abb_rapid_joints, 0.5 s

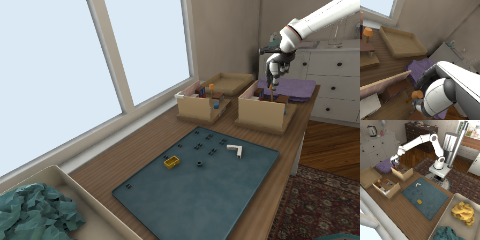R joints 39 22 92 -34 37 27, 579 -465 121, 0 -2 -100, 51 -86 2, 21, tips 22 45 176, 33 87 178, 9 87 178, -14 61 80, -31 59 72. Torso joints 357. Base. Camera 337 532 486, 60 -65 -47, -78 -61 -14
MoveAbsJ [39.4,21.6,92.1,-34.0,37.5,26.9], vmax, fine, tool0;
g_MoveTo 20.6;
Set_thumb [21.8,45.0,176.5];
Set_index [33.3,86.6,177.6];
Set_middle [9.2,87.3,178.1];
Set_ring [-14.2,60.8,79.9];
Set_little [-30.9,59.2,72.4];
Set_torso [356.9];
Set_base [0.0,0.0,0.0];

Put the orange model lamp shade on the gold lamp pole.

MoveAbsJ [39.4,22.1,92.7,-34.4,36.4,28.1], vmax, fine, tool0;
g_MoveTo 5.7;
Set_thumb [20.8,51.0,175.5];
Set_index [32.8,84.1,176.8];
Set_middle [9.1,83.5,176.8];
Set_ring [-14.7,60.6,80.0];
Set_little [-30.2,59.0,72.9];
